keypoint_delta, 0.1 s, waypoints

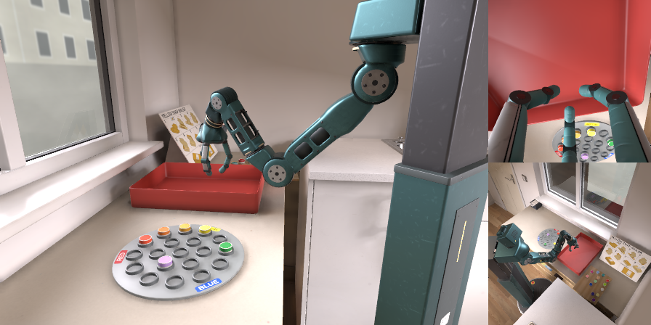R -105 303 980, 0 100 0, 63 0 -78, 37, tips 0 -27 152, 23 13 153, -23 13 152. Base. Camera 1239, 0 27 96, 100 1 0

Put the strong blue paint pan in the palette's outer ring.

R539499577511500503489500499t500500500i501501500m500500500 B500500500
